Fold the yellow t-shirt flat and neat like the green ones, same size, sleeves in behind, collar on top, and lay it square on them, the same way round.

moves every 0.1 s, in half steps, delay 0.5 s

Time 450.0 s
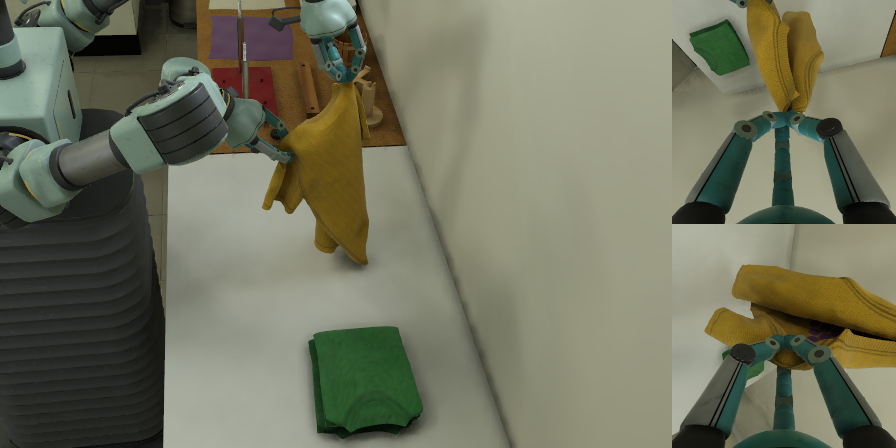C545 R490715517571569516570435472000t500494648i504503649m490506648e459645445 L516676523532594492470518594000t500508647i503498646m494494646e440640566

hold
hold
hold
hold
hold
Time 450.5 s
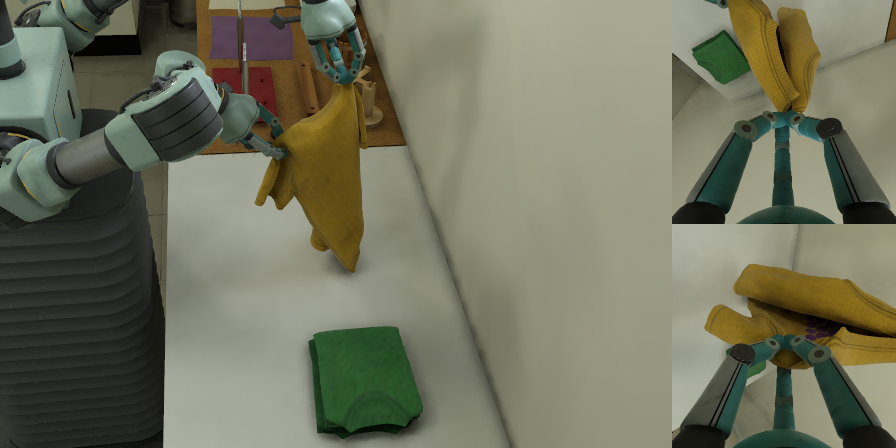C545 R488714517569570515571436472000t500494648i504503649m490506648e458644445 L516676523532594492478515596000t500508647i503498646m494494646e440641566

hold
hold
hold
hold
hold
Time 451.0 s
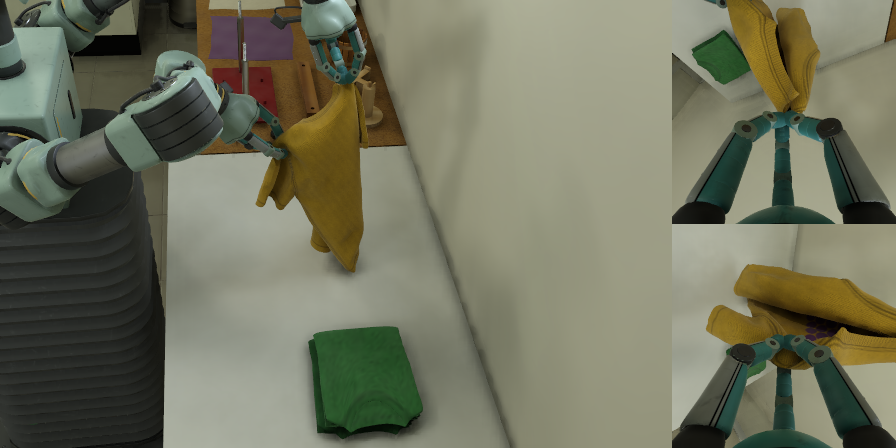C545 R488714517569570515571436472000t500494648i504503649m490506648e458644445 L516676523532594492478515596000t500508647i503498646m494494646e440641566

hold
hold
hold
hold
hold
R493492501500498503500 L494496503504514499500
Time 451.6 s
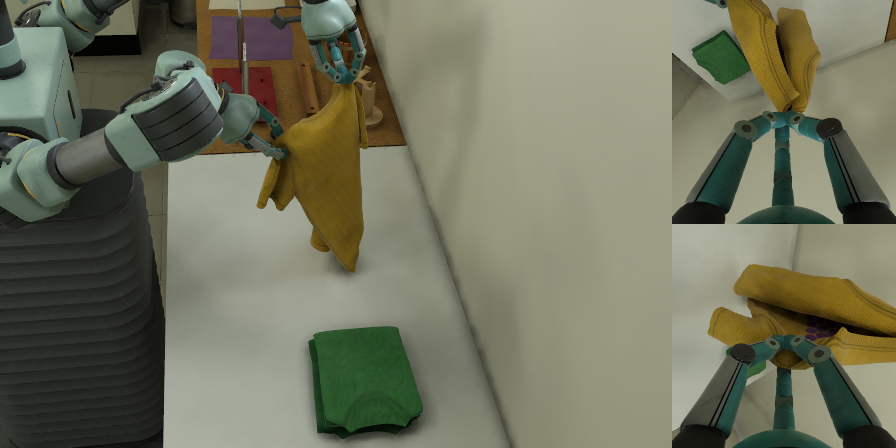C545 R488714517569570515571436472000t500494648i504503649m490506648e458644445 L516676523532594492478515596000t500508647i503498646m494494646e440641566

R487488501500498506500 L494496503510528496500
R482482501500498508500 L494496503512538495500
R479480501498500510500 L494498500513540493500
R479478501498500510500 L496498501512540495500
R480476502498500510500 L494500503513538496500
R479476501498498513500 L494498503513538496500
R479474501499498514500 L494498503514538495500
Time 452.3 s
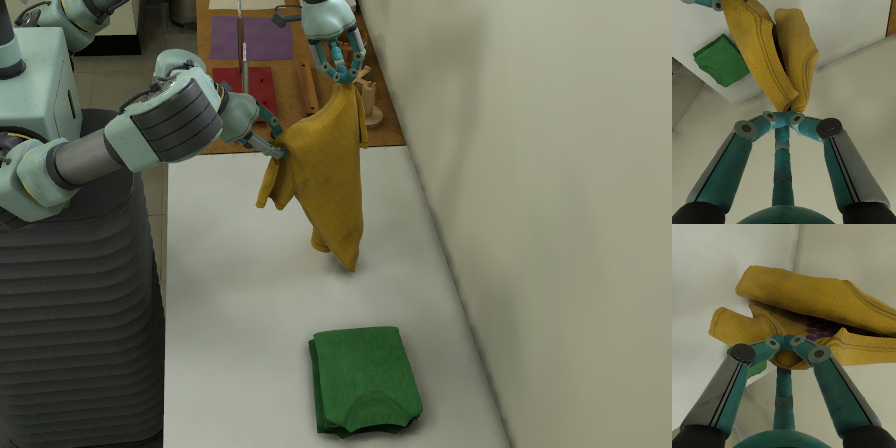C545 R487713517568572516573437473000t500494648i504503649m490506648e457643443 L516676523533594492489512599000t500508647i503498646m494494646e440640567

R476472500498498515500 L496496501513540493500
R476470500498498515500 L496498501512538495500
R475470499498498515500 L496498501513538496500
R476468500498498515500 L494498503513538496500
R476468500498498515500 L496498501514540495500
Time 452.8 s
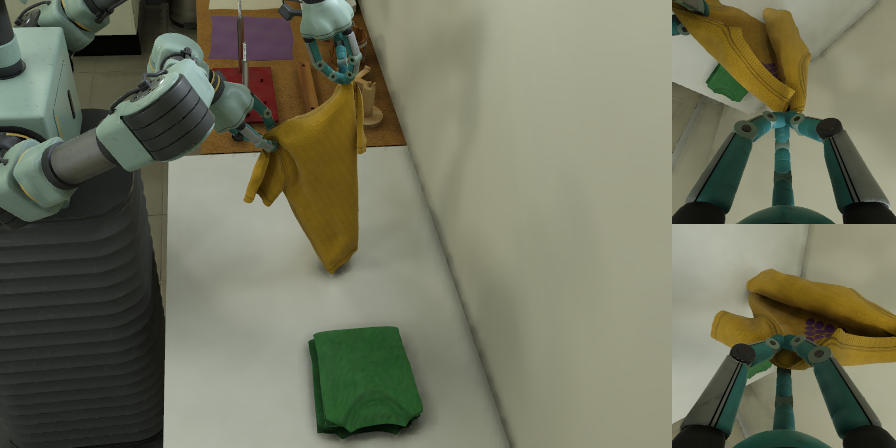C545 R482708516561578515578443474000t500494648i504503649m490506648e455641441 L516676523533594491519502598000t500508647i503498646m494494646e440640568

R477468502498498515500 L496498501512540495500
R477468502498498515500 L494498503512540495500
R479468501498500515500 L494498503512538495500
R480466502498500515500 L494498503514538495500
R482468501498498515500 L496496501514538495500
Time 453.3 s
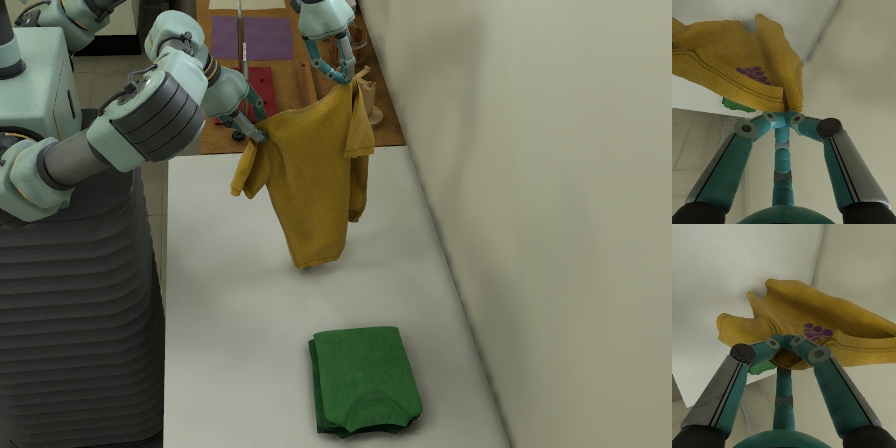C545 R477702516551585515585453476000t500494648i504503649m490506648e452639439 L515676523534594491548491587000t500508647i503498646m494494646e440640569

R482468501498498515500 L494496500513538496500
R483470499498498515500 L494498500513538496500
R484470501497500514500 L496498501513540496500
R486470502497498514500 L496498504512540495500
R487472504498498513500 L496498504512540495500
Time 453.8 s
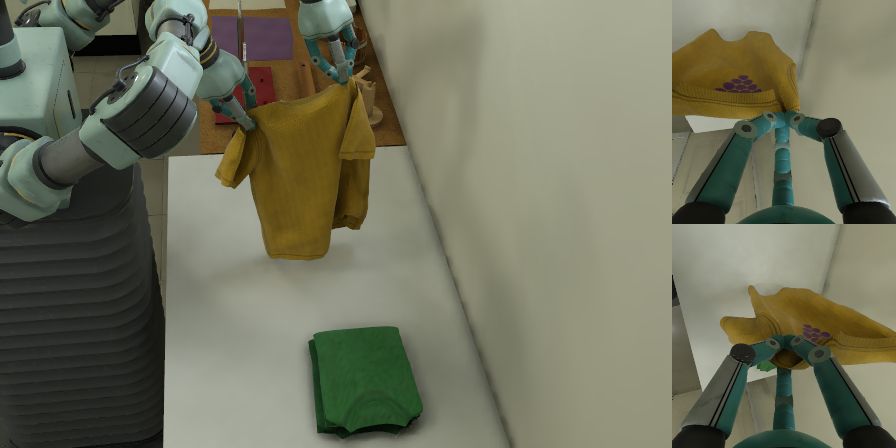C545 R473696516540590514590463477000t500494648i504503649m490506648e450636438 L515676523534593490572481567000t500508647i503498646m494494646e440640570

R487474504498498513500 L494498503512538495500
R487476504500498511500 L496498501514538495500
R489476502498498510500 L496498501514538495500
R490478501500500508500 L496498501514538495500
R492482500498500507500 L494498500512536495500
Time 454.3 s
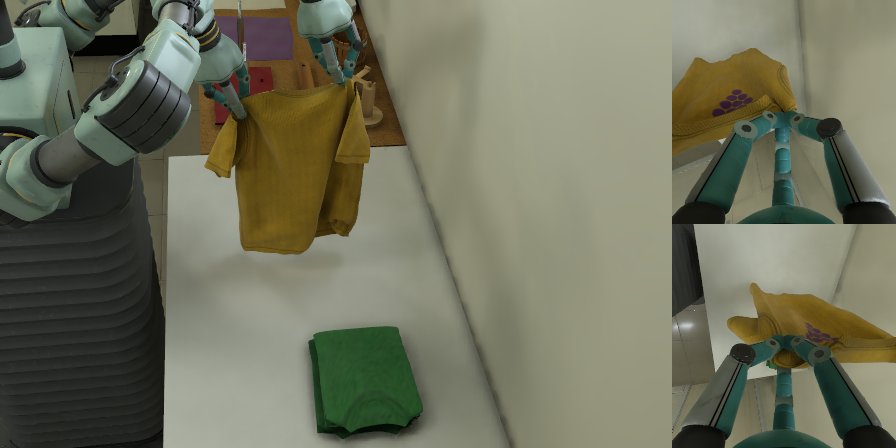C545 R469689516529595513594474479000t500494648i504503649m490506648e448635439 L515676523534593489588473540000t500508647i503498646m494494646e440640571

R493488501 L494496503507526496500
hold
hold
hold
L497498500
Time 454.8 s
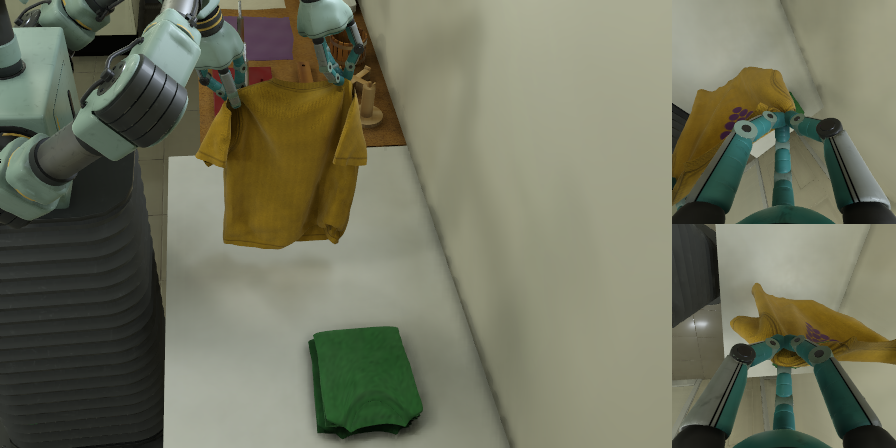C545 R467685516521597512596482480000t500494648i504503649m490506648e447633439 L515676523534593488594467509000t500508647i503498646m494494646e440640571

hold
hold
hold
hold
hold
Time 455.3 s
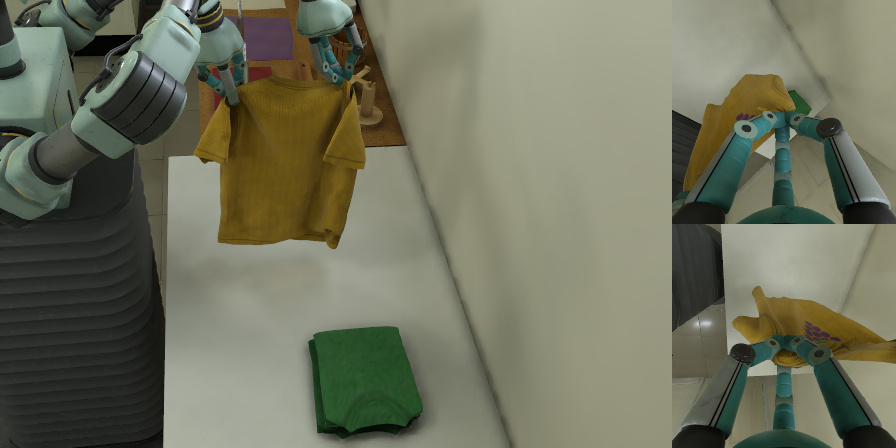C545 R467684516520597512597483481000t500494648i504503649m490506648e447633440 L515676523534593488594466500000t500508647i503498646m494494646e440640571

hold
hold
hold
hold
hold
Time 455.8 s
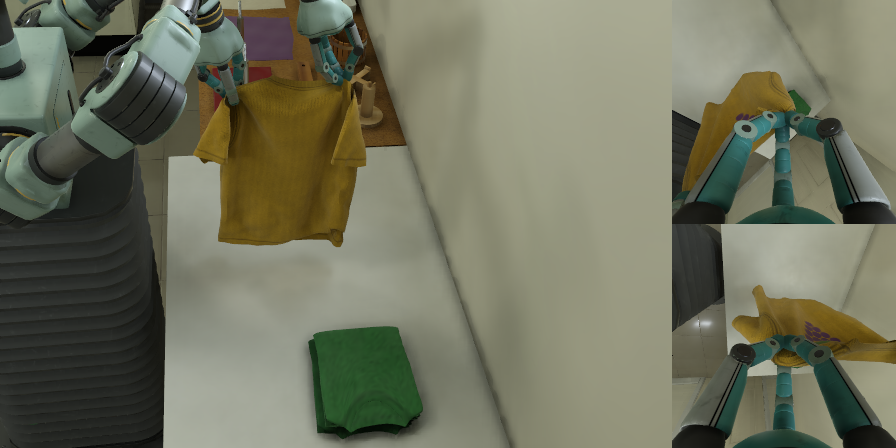C545 R467684516520597512597483481000t500494648i504503649m490506648e447633440 L515676523534593488594466500000t500508647i503498646m494494646e440640571

hold
hold
hold
hold
hold
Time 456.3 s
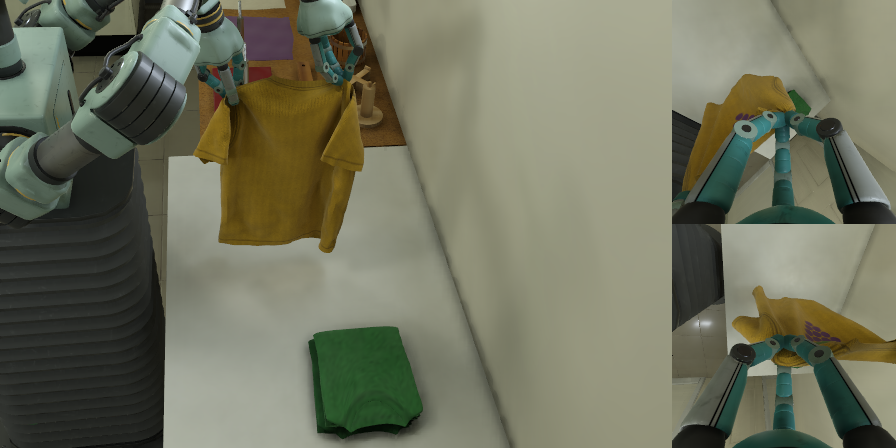C545 R467684516520597512597483481000t500494648i504503649m490506648e447633440 L515676523534593488594466500000t500508647i503498646m494494646e440640571

hold
L496498501504514499500
L496498501510528496500
R497498500 L497500500514540495500
L497500500516542494500
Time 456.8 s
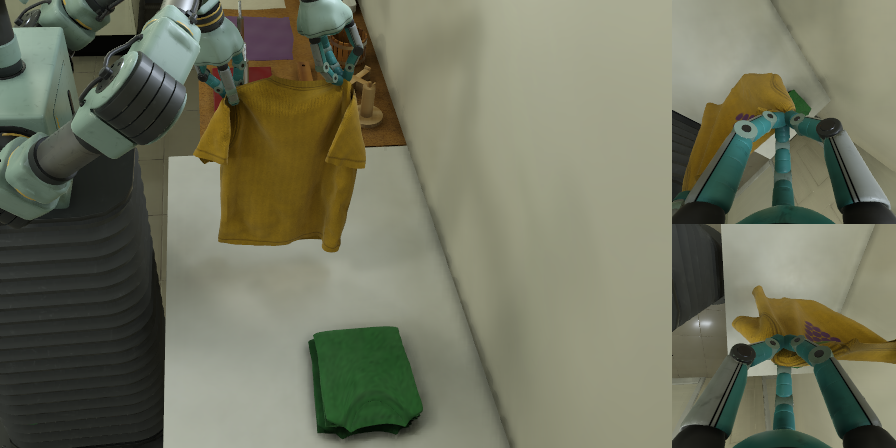C545 R467684516520597512597483481000t500494648i504503649m490506648e447633440 L515676523534593488594466500000t500508647i503498646m494494646e440640571

R499498499 L499500501514542495500
R500500500 L499498501514542495500
L499498501514542495500
R499500501 L497500500514542495500
R497498500 L497500500514540495500
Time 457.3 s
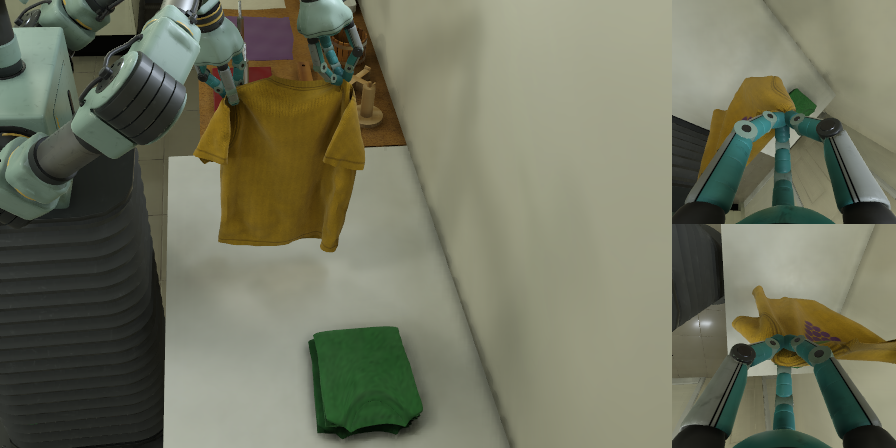C545 R467684516520597512597483481000t500494648i504503649m490506648e447633440 L515676523534593488592465482000t500508647i503498646m494494646e440641571

L497500500513540493500
R497498500 L497498500513542493500
R497500500 L496498501514542495500
R499500499 L497498503514542495500
L499500501516540494500
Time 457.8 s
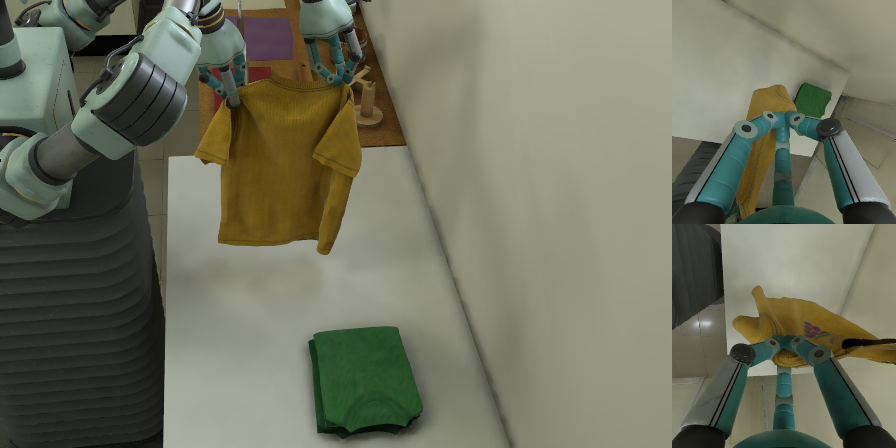C545 R467684516520597512597483481000t500494648i504503649m490506648e448634439 L515677523533594487579465449000t500508647i503498646m494494646e441641570

L497500500514542492500
R499500501 L497500500514542495500
L497498500514542495500
R497500500 L499500501514540495500
R497498500 L497500500514540495500
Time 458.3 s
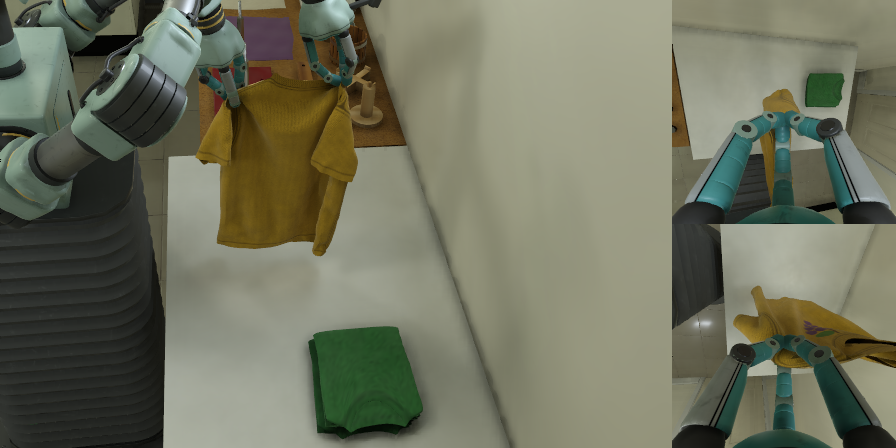C545 R468684515520597512597483481000t500494648i504503649m490506648e448634439 L516677523533594487556470423000t500508647i503498646m494494646e441641570

R497498500 L497500500513538493500
L496498501510526496500
hold
L497498503500504500500
L496498501
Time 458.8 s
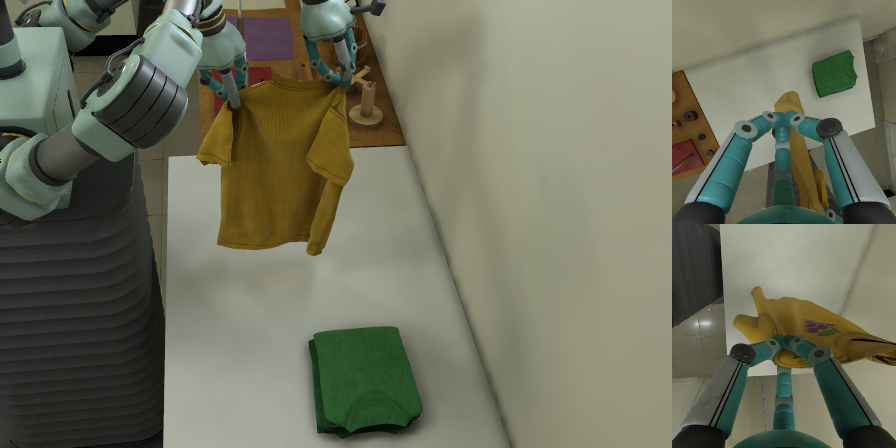C545 R468685515520597512597483481000t500494648i504503649m490506648e448634439 L516677522533594487527478406000t500508647i503498646m494494646e441642570

hold
hold
hold
hold
hold
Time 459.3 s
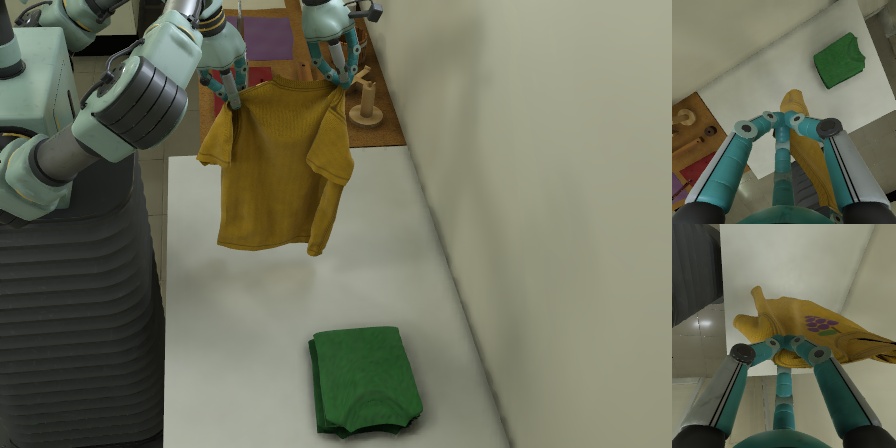C545 R468685515520597512597483481000t500494648i504503649m490506648e448634439 L516677522533594487512482402000t500508647i503498646m494494646e441642569

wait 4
B500493500
B500481500
B500466500
B500454500
L499498479503500500500 B500447500
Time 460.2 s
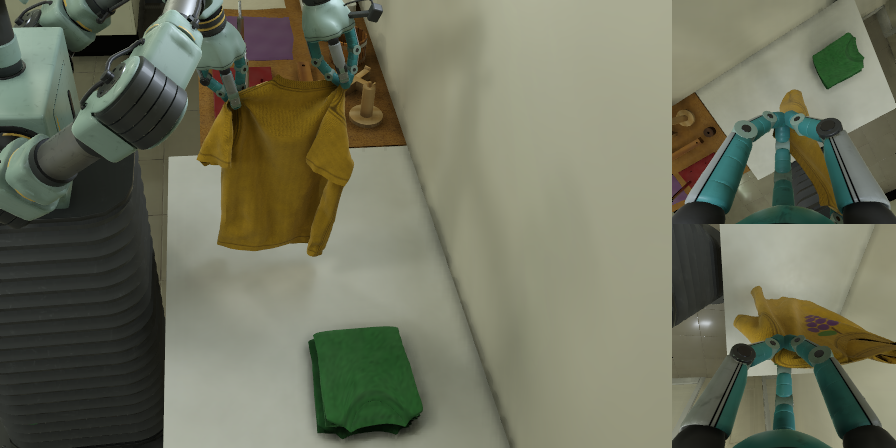C545 R468685515520597512597483481000t500494648i504503649m490506648e448634439 L516677522533594487512482402000t500508647i503498646m494494646e441642570

B500446500
B500450500
B500460500
B500473500
hold
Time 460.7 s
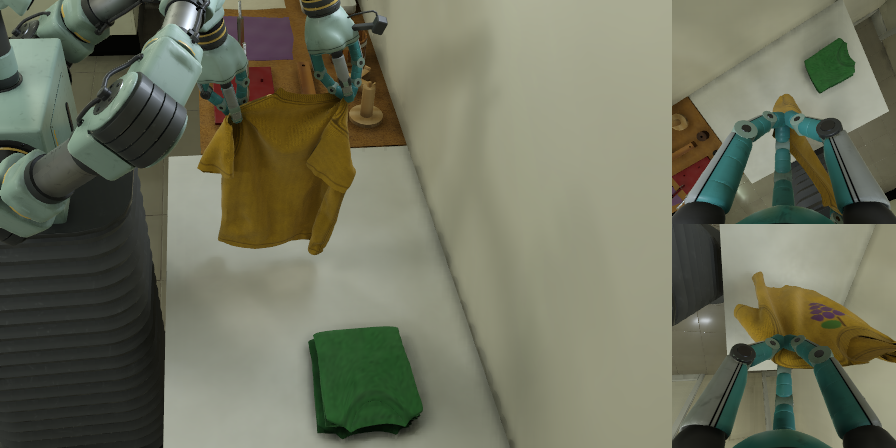C545 R471685498520597512597483481000t500494648i504503649m490506648e450634420 L519677505533594487512482402000t500508647i503498646m494494646e444642551

hold
hold
hold
hold
hold
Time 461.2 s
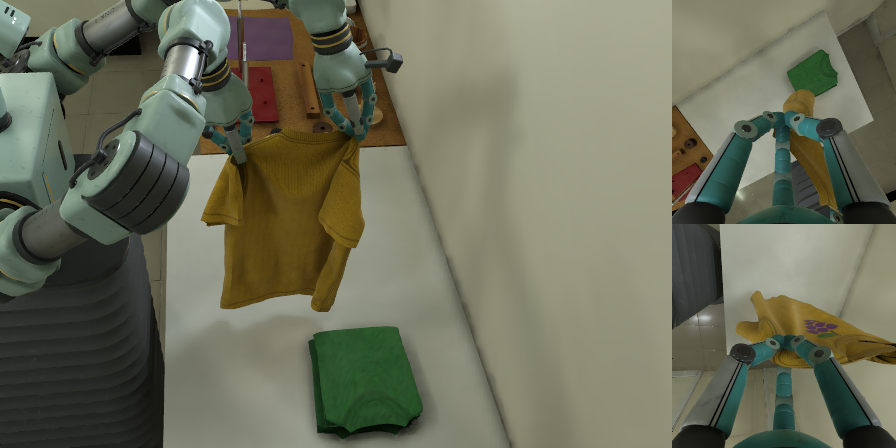C545 R473685479520597512597483481000t500494648i504503649m490506648e453634405 L522677486533594487512483402000t500508647i503498646m494494646e447642536

hold
hold
hold
hold
L496498504
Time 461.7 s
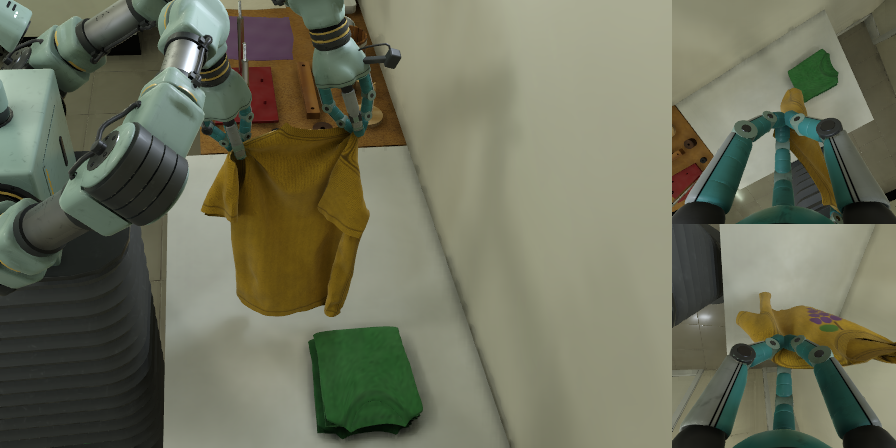C545 R473685480520597512597483481000t500494648i504503649m490506648e453634404 L522677488533594487512482402000t500508647i503498646m494494646e447642535

hold
hold
hold
hold
L496496504
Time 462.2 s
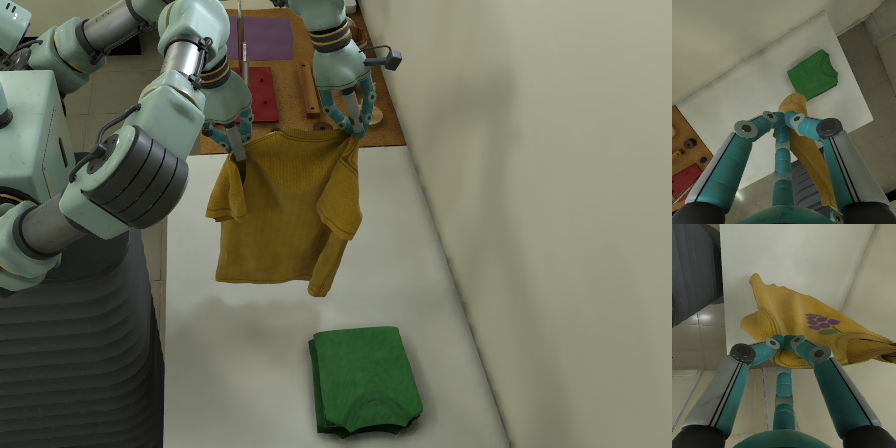C545 R473685481520597512597483481000t500494648i504503649m490506648e453634404 L522677488533594487512482402000t500508647i503498646m494494646e447642535

hold
R497502506 L495500507
R495510510 L494510511497498500500
R494518517 L495520518496496501500
R495524524497498500500 L495528524496494501500
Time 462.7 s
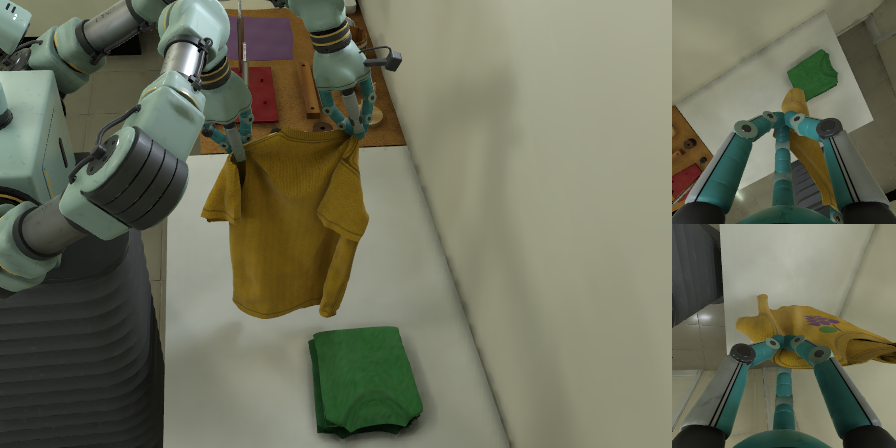C545 R473685480520597512597483481000t500494648i504503649m490506648e453634404 L522677488533594487512482402000t500508647i503498646m494494646e447642535

R495528527 L493532528494492503500
R495534529497498500500 L492534532494492503500
R492536532 L491536535494492503500
R491538535499498499500 L491538535494492503500
R491538535499498499500 L491542538494492503500
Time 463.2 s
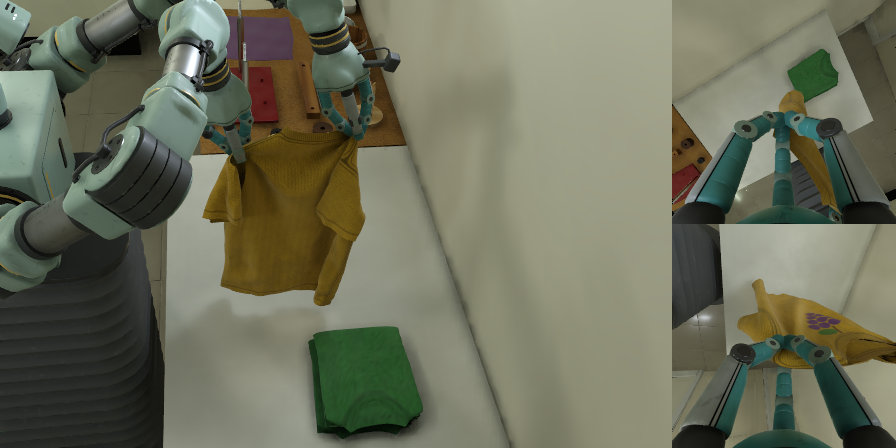C545 R473688482520597512597483481000t500494648i504503649m490506648e455635406 L521680490532594486514481403000t500508647i503498646m494494646e447643540

R493540537499498499500 L491544541493490504500
R493542539497498500500 L491544544491490502500
R493544542497498500500 L491544544491490502500
R490544545496498498500 L491546546491490502500
R490544545 L491546549493490504500
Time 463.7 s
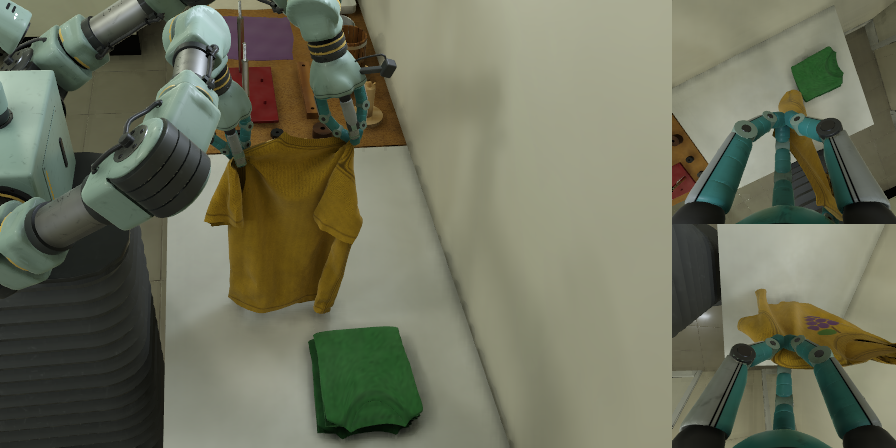C545 R472697490520597510597482483000t500494648i504503649m490506648e459637414 L520689497532594484521477405000t500508647i503498646m494494646e448646551

R491544546499498499500 L491544549493490504500
R491544546497498500500 L489544551493490504500
R492544548 L491544549493490504500
R491542549497498500500 L491546552493488504500
R491542549499498499500 L491542552493490501500
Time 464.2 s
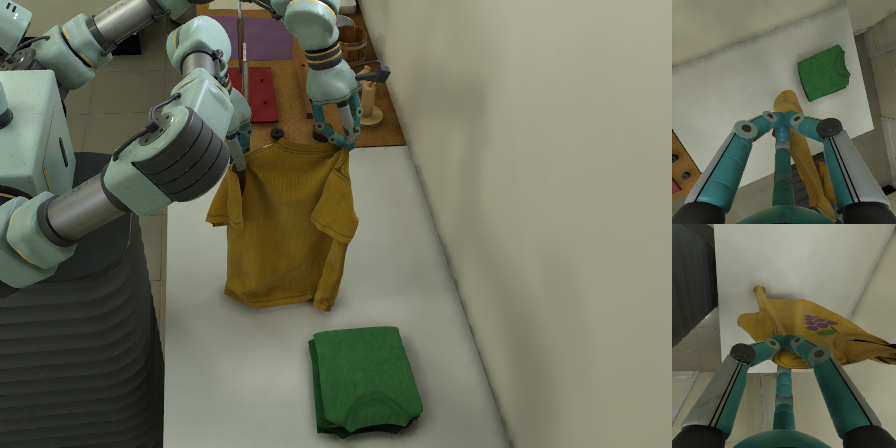C545 R471707499521598508597481484000t500494648i504503649m490506648e463641425 L519700508531593480529471409000t500508647i503498646m494494646e447652565

R490540548499496499500 L491542552493490501500
R491538546499498499500 L489538551494490503500
R490536545499498499500 L490538548493490504500
R491534544499498499500 L491534546493490504500
R493532542499498499500 L491532544494492503500
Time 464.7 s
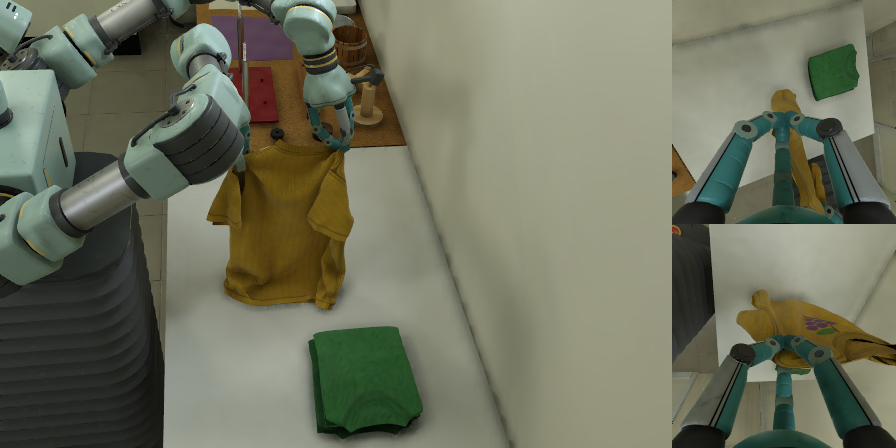C545 R469717510520598506597481486000t500494648i504503649m490506648e466646438 L517711519530593478537467413000t500508647i503498646m494494646e445659577

R493528539 L493530542496492501500
R493526537497498500500 L493528539496492501500
R493524534 L493524537496494501500
R493520531 L492520532496494501500
R493516522 L493514525496496501500
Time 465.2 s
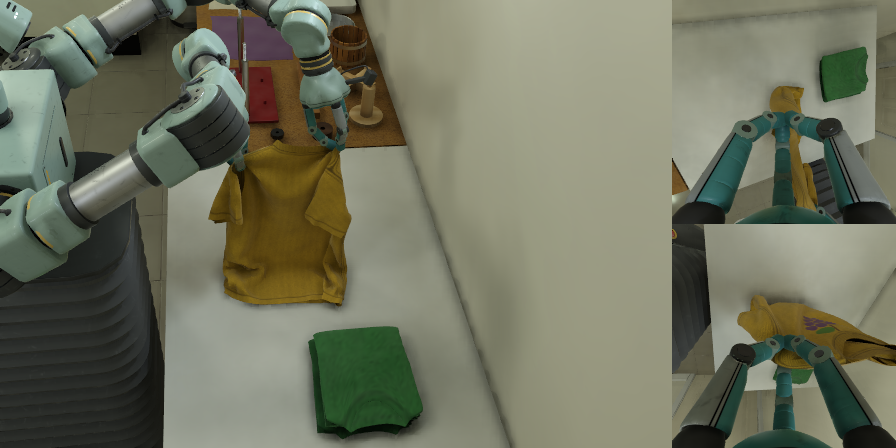C545 R468726521521598505597479488000t500494648i504503649m490506648e466651451 L516720531530592475544463418000t500508647i503498646m494494646e441666587

hold
hold
hold
hold
L497498497
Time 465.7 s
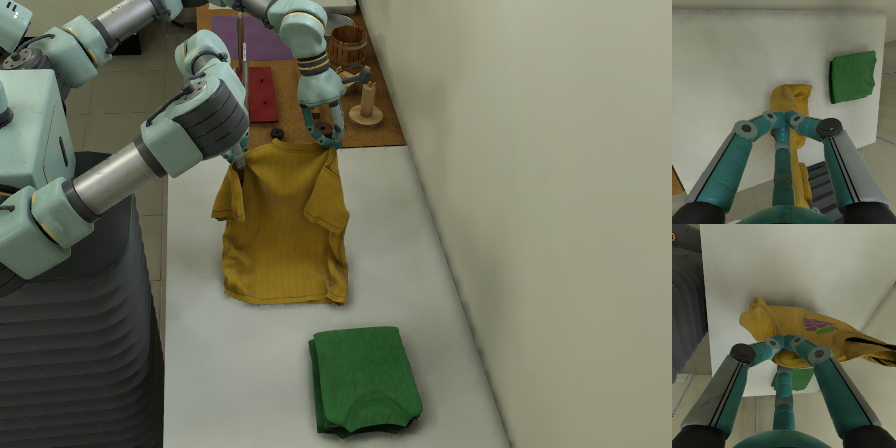C545 R467732529521598503597479489000t500494648i504503649m490506648e465655460 L515726539530591473549461422000t500508647i503498646m494494646e437671594

L497498497
R499496496 L499498496
hold
hold
R499498496
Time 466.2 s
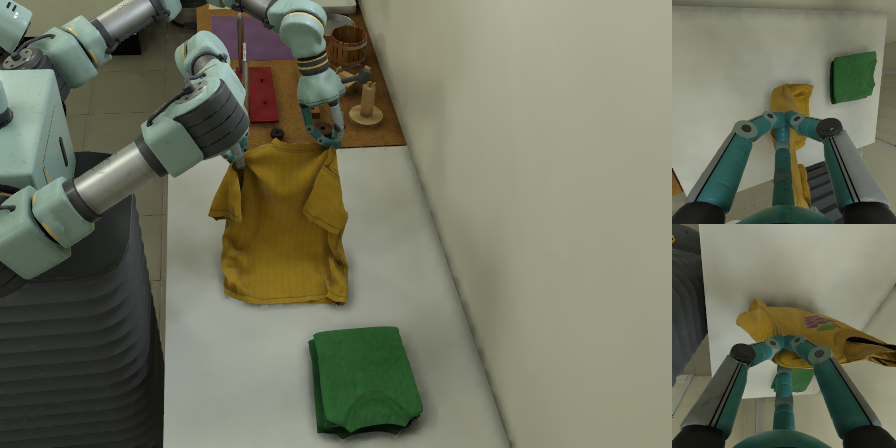C545 R466732529521598504597479489000t500494648i504503649m490506648e465656460 L515726540530591472549460422000t500508647i503498646m494494646e437671594

hold
hold
hold
hold
hold
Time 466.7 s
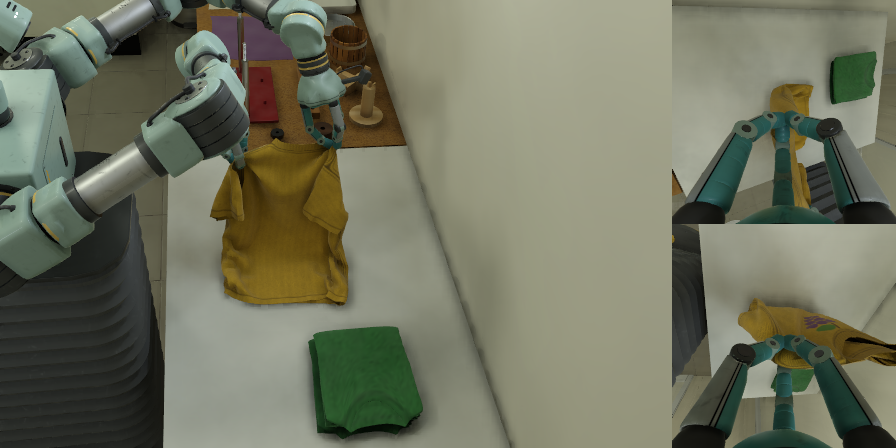C545 R467732529521598504597479489000t500494648i504503649m490506648e465655460 L515726539530591472549460422000t500508647i503498646m494494646e438671594

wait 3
R497496494 L497496494 B500501500
R498496491 L498496491 B500502500
R499496490 L500496489 B500504500
R500498489 L499498487 B500505500
R502498485 L499498484 B500507500
R501498480 L499498482 B500508500
R501498477 L501496477 B500509500
R500498476 L501496475 B500510500
R503496473 L501496472 B500511500
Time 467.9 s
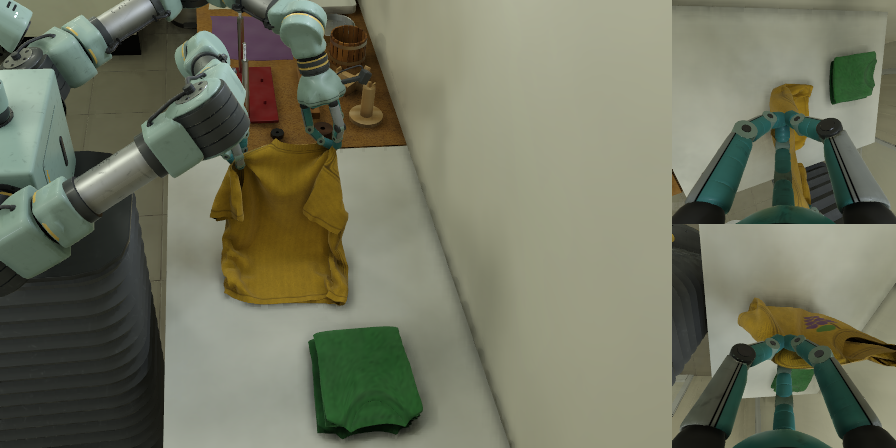C545 R466732529521598504597479489000t500494648i504503649m490506648e465655460 L515726539530591472549460422000t500508647i503498646m494494646e438671594

R503496470 L501498472 B500512500
R501498469 L503498470 B500513500
R501498466 L503498468 B500514500
R503498465 L503496465 B500515501
R503496465 L502496463 B500516501
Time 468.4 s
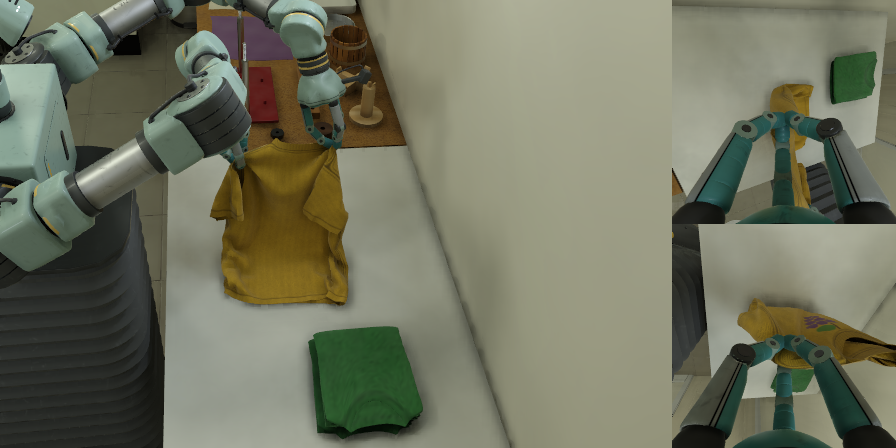C545 R467732529521598504597479489000t500494648i504503649m490506648e466655461 L515726540530591472549460422000t500508647i503498646m494494646e439671597

R503498462 L503496462 B500516500
R503498462 L503496462 B500517500
R503498459 L505496458 B500517500
R505496458 L505496458 B500518500
R503496459 L503498459 B500518500
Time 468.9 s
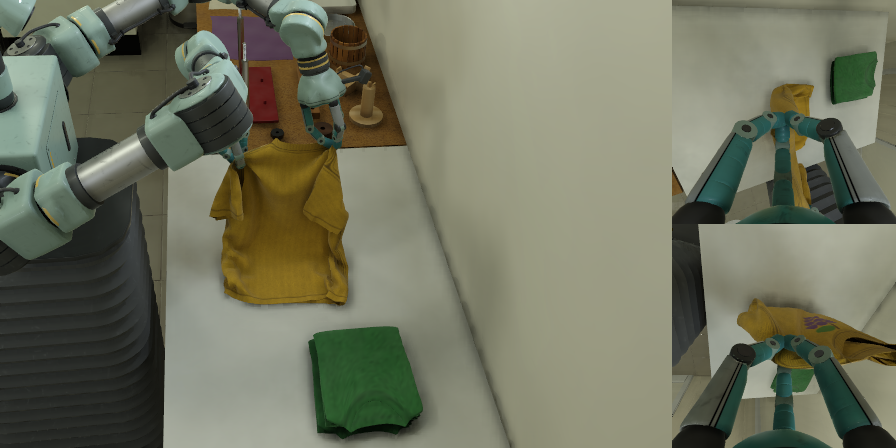C545 R467732530521598504597479490000t500494648i504503649m490506648e466654462 L515726540530591473549461422000t500508647i503498646m494494646e441670600

R505498458 L503498459 B500518500
R503498459 L503498459 B500518500
R505498458 L505496458 B500518500
R505496458 L502496458 B500518500
R503498459 L503498459 B500517501
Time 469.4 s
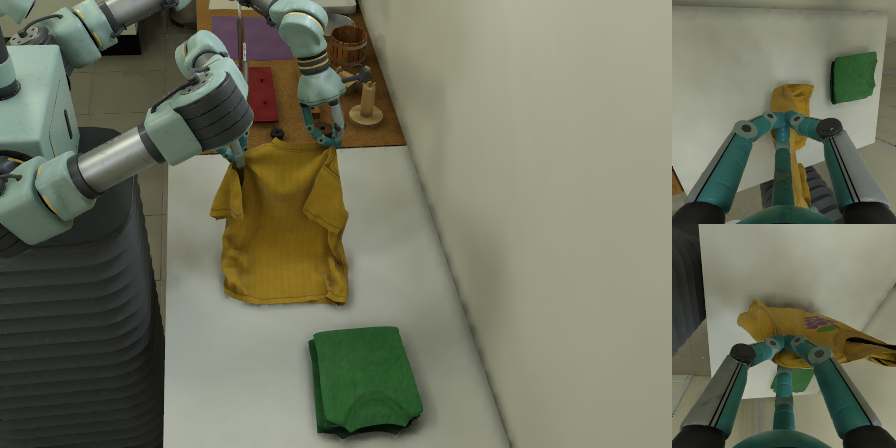C545 R467732530521598504597479489000t500494648i504503649m490506648e466653462 L515726540530591473549461422000t500508647i503498646m494494646e444670603

R503498459 L502498460 B500517501
R503498462 L503498462 B500517500
R504496463 L503496462 B500517500
R503496465 L503498465 B500516500
R501498466 L501498466 B500515500
